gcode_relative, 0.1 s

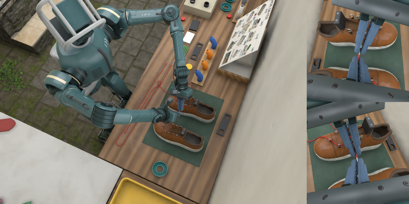R 542 -11 120, 38 56 -73, 91 -12 39, 4. L 546 27 121, 27 -53 -80, -92 11 -38, 4. Base. Camera 676 -530 1392, -20 38 -90, 90 43 -2

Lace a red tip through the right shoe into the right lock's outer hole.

T1 G91 G1 X0.0 Y0.0 Z0.0 A0.0 B0.0 C0.0 S11.1
T2 G91 G1 X0.0 Y0.0 Z0.0 A0.0 B0.0 C0.0 S0.2
